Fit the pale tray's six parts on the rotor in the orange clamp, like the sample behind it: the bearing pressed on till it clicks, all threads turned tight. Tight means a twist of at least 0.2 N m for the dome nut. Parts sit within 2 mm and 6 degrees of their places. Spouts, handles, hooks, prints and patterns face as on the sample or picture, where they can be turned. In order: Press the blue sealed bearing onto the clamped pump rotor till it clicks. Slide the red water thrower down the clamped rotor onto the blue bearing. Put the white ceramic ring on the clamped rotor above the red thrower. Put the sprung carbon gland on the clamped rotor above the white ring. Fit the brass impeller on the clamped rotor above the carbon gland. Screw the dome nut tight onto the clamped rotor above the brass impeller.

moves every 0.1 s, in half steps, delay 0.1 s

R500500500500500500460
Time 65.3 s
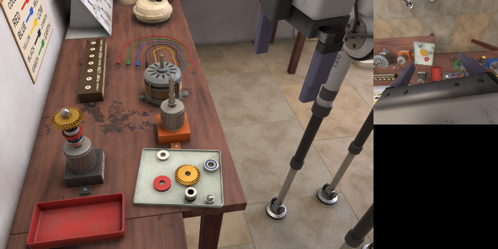C545 R532565340499600500532500405110e609544308

R497506505500502500460e503492503
R493516512500502500460e509478510
R485534524500504500500e500480508
R476554537500508500460e483498498
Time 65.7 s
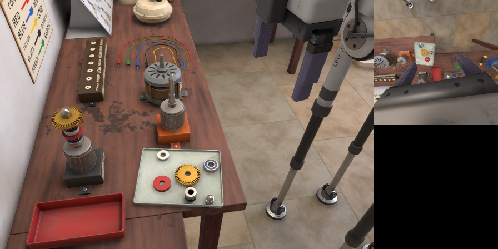C545 R531567341499600500531500405092e610542309

R470572545500510500460e465512490
R469582549500508500500e458518488
R469586549500508500500e454520489
R470588547500510500500e450522490
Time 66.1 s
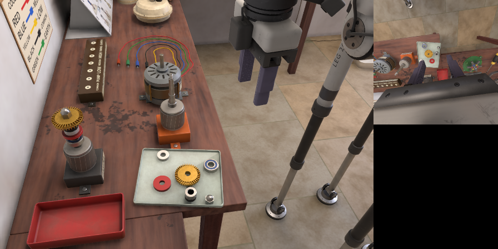C545 R524583351500600500525500403046e604543308

R472590544500510500500
R473592542502508501500
R476594537502508501500
R478594534500508500500
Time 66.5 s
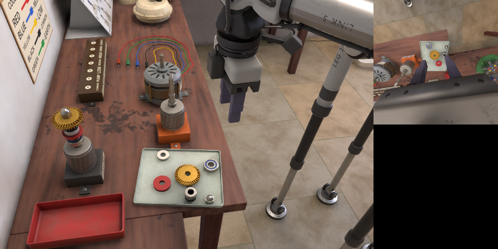C545 R518603360500600500519500402044e593549306

R481596532500508500500
R484598527500510500500
R486598520500510502500
R488596517500508502500
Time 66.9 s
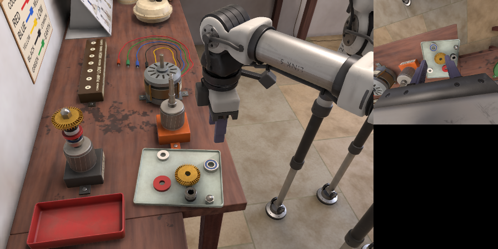C545 R515624366501600500512500401044e582557304

R493584512500506500500
R496568507500506500500
R499548502
R500530500
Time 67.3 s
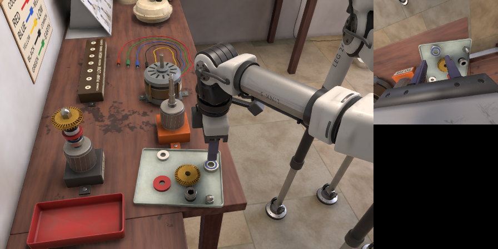C545 R513641368500600500507500400044e576566304

R500516498
R500506500
hold
hold
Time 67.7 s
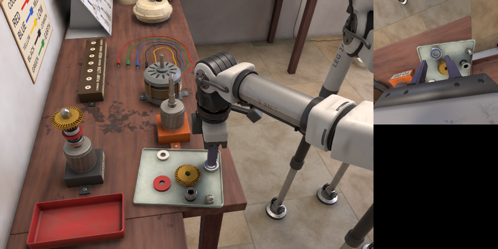C545 R513644368500600500507500400044e576568304

R500502500
R502512500
R504526499
R504540499
R504546499
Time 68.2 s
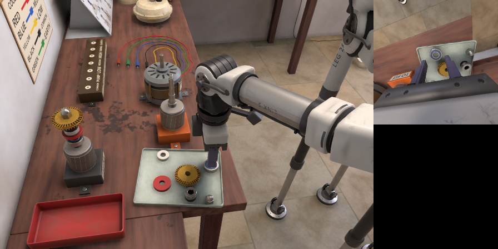C545 R514646368500600500507500400044e576569304

R502538500
R500526500
R500512500
hold
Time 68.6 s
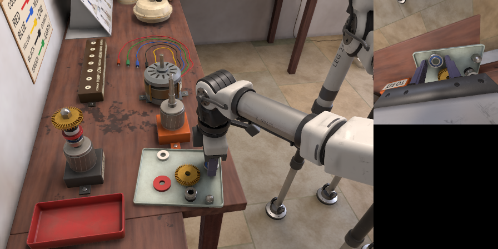C545 R514654368500600500507500400044e575573304

hold
R500500500500500500460
R500500500500500500460
R500500500500500500460
R500500500500500500462
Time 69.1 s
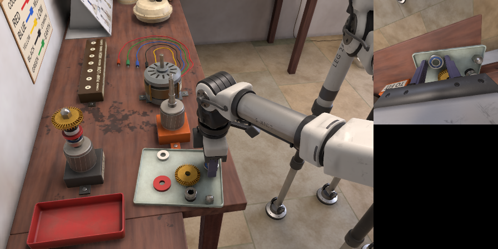C545 R514655368500600500507500400037e575574304

R500498500
R500486500
R500470498
R500446500
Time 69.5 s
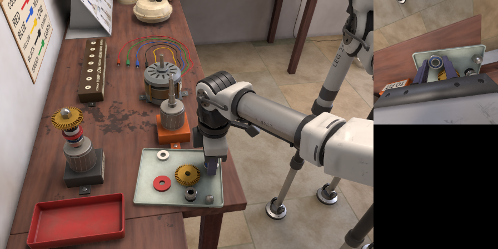C545 R514654368500600500507500400035e575573304

R499424502
R496406507
R491400513500502500500
R483400521
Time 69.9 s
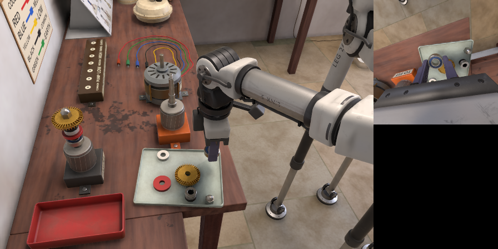C545 R514639369500600500507500400035e576565304

R478404526500500500500
R471408534
R467412539
R461418549
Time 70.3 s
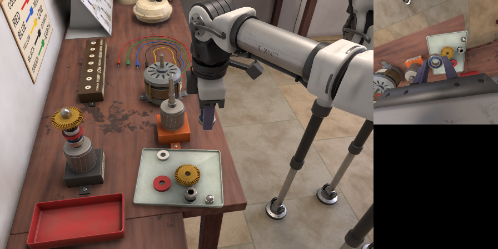C545 R509618374500600500507500400035e571554308

R454426555
R449436560
R446446565
R448466563
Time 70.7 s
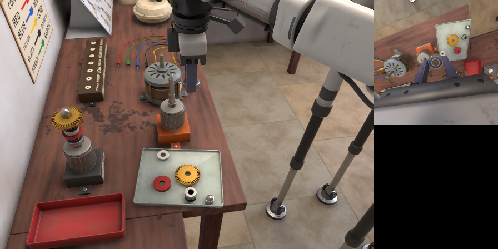C545 R500602386500600500506500400035e558546315

R452486557
R467506539
R481518523
R490522511
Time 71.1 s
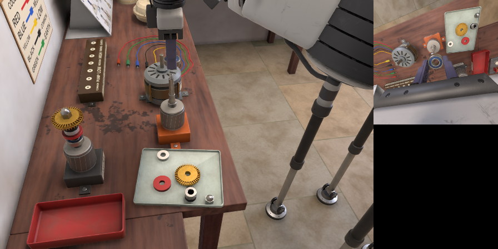C545 R490598397500600500507500400035e545543324

R497520505
hold
hold
R500500500
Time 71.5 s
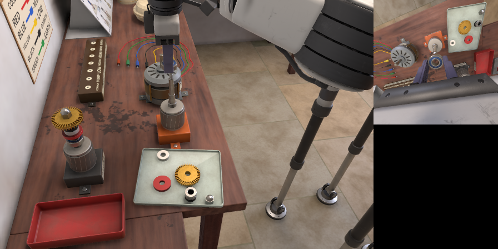C545 R489602399500600500506500400035e543545325

hold
hold
R502506501
R505512503
R505516503
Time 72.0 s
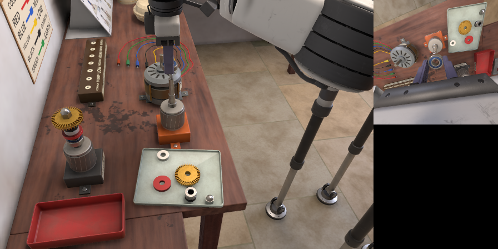C545 R489603399500600500507500400035e543545325

R502516501
R500516500
R500518500
R500524500
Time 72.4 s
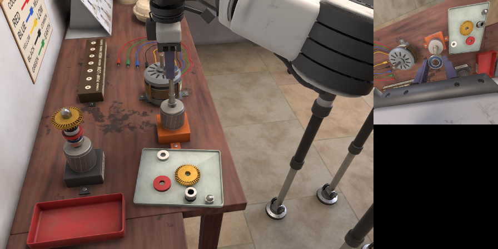C545 R490606399500600500507500400035e543546325

R500528500
R500538500
R500546500
R500546500
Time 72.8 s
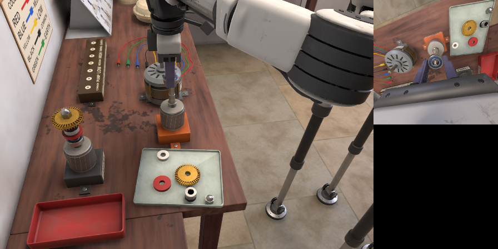C545 R490613399500600500506500400035e542549324

R500542500
R500532500
R500522500
R500520502
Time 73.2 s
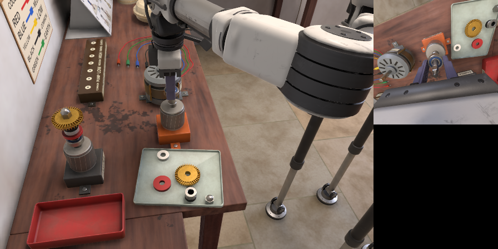C545 R490621399500600500506500400035e540553324

R500522500
R498516500
hold
hold
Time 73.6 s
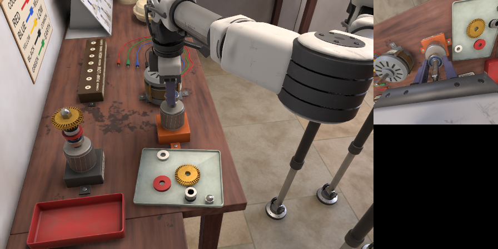C545 R490625399500600500506500400034e540555324

hold
R500510500
R500520500
R500526500
R500522500
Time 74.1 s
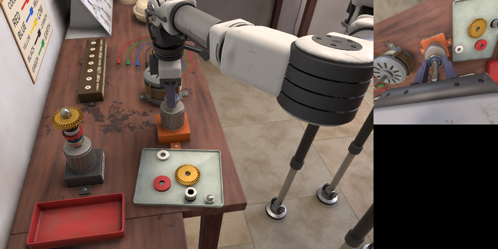C545 R490628399499600500506500400034e539556324

R500520502
R500518500
R500512500
R500506500
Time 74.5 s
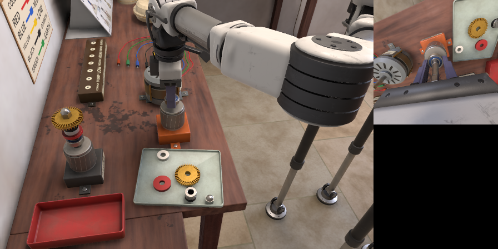C545 R490628399499600500506500400034e539557324

R500500500
R500496502
R500494502
hold
hold
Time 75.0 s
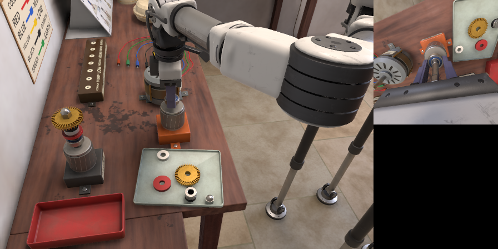C545 R490628399499600500506500400034e539557323

R500494500500500498515
hold
hold
hold
hold
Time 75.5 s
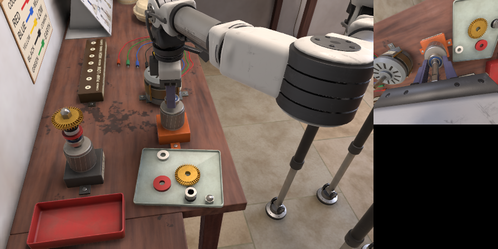C545 R489628399499600500506500400040e539557324

hold
R500494500
R500480500
R500454500
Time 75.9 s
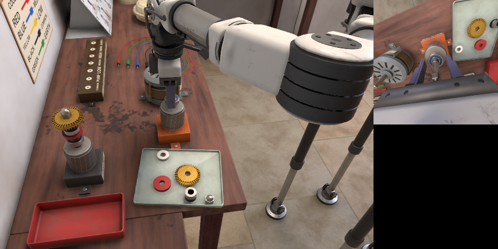C545 R489626399500600500506500400049e539556324

R500426500
R500410498
R501408498
R499424488500488500500
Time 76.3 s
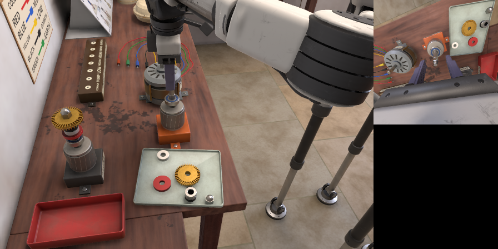C545 R489610399500600500506500400049e541550324

R496446468500466500500e524484488
R492476442500436500500e533506473
R490506418500408500500
R489532406500390500500
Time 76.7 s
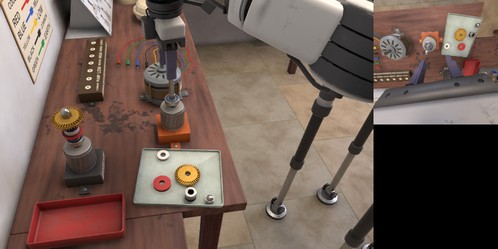C545 R488601390500600500539500408049e546546322

R489550406500384500500
R488564412500384498500
R488576419500386498500
R490584428498386500500
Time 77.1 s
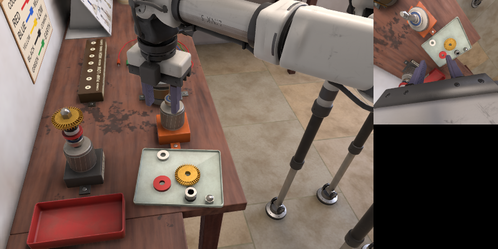C545 R486612371500600500595500468049e557546316

R493590438498386500500
R494594450498384500500
R494598460500384500500
R496592474500398500500
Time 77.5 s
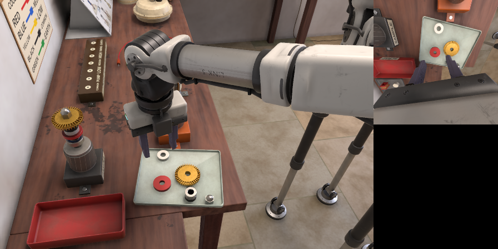C545 R484632358500600500587500549049e560550313

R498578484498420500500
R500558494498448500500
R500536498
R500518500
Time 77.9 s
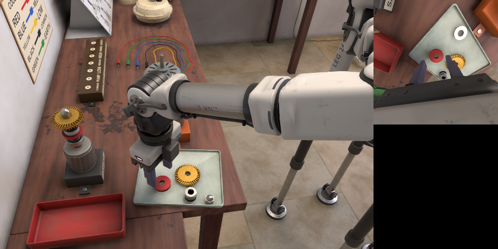C545 R484647355500600500552500585049e558555312

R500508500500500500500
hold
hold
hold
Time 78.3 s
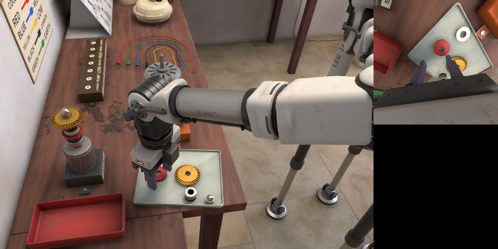C545 R484648355500600500552500585049e557557312

R497498513
R494498526
R492504533
R491512531
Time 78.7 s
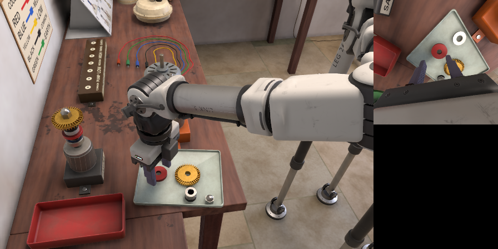C545 R483648359500600500552500585049e556557313

R495522520
R498526509
R500524502
R500520500
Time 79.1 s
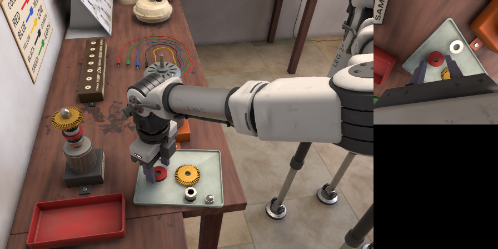C545 R482653362500600500552500585049e552559314

R500512500
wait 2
R500500500500500500460
R500500500500500500460
R500500500500500500460
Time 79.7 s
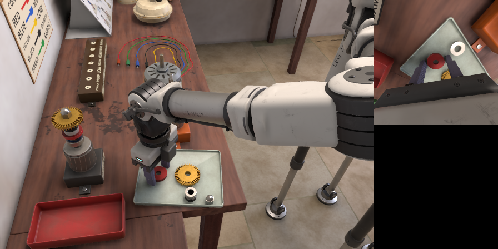C545 R482655362500600500552500585049e551561314

hold
R500500500500500500460
R500500500500500500490
R500496500500500500490
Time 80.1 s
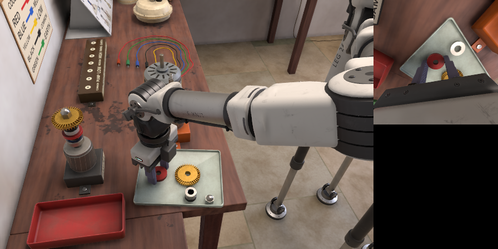C545 R482655362500600500552500585040e551561314

R500484500500500500490
R500468500
R500440502
R501414504
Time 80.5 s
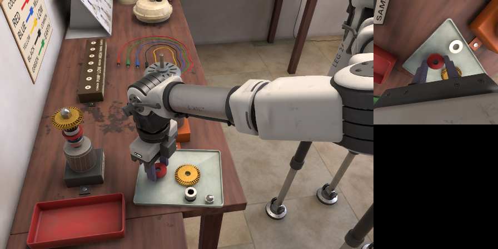C545 R483650362500600500552500585040e552559314

R503396512
R505392521e518452506
R509394535e509476504
R509400543e503486503
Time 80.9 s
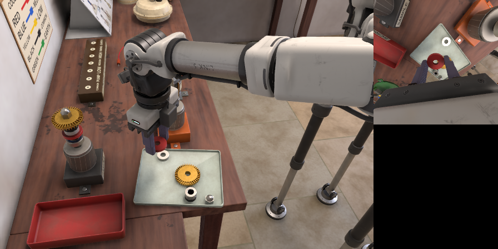C545 R483628366500600500552500585040e556548315

R512406555e489496507
R514410565e481494513
R515420575e469504516
R516432582e459496527
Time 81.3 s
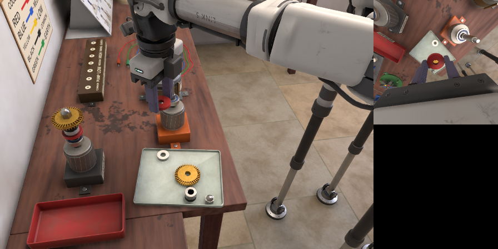C545 R486608378500600500552500586040e555546317

R517454584498500500500e459484533
R516474581
R513500561
R508518539
